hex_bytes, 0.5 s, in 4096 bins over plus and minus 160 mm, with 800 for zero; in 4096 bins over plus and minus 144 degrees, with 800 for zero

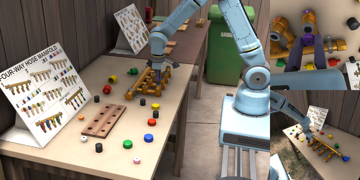R 103 564 1291, -1 100 0, -32 0 -95, 22. Camera 662, 0 44 90, 100 0 0

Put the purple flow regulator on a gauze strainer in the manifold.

8187E386B7FE8017F5CEF
